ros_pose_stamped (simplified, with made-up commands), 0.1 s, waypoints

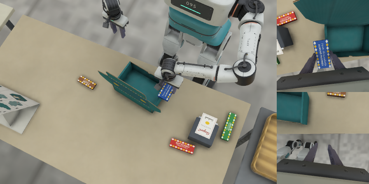R 299 -330 932, 0 -1 -100, -5 -100 1, 45. L 439 57 904, -1 1 -100, 3 -100 -1, 57. Base. Camera 912 286 2275, -26 -24 -94, -52 85 -7
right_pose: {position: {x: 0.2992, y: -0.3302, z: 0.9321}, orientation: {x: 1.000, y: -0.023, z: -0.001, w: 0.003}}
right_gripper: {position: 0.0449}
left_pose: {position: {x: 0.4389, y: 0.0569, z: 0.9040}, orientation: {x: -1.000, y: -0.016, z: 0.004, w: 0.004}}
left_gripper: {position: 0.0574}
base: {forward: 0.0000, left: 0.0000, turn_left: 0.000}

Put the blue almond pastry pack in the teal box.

right_pose: {position: {x: 0.2993, y: -0.3304, z: 0.9320}, orientation: {x: 1.000, y: -0.024, z: 0.002, w: 0.000}}
left_pose: {position: {x: 0.4758, y: -0.0239, z: 0.9034}, orientation: {x: -1.000, y: -0.013, z: 0.002, w: 0.003}}
left_gripper: {position: 0.0495}
base: {forward: 0.0001, left: 0.0000, turn_left: -0.001}
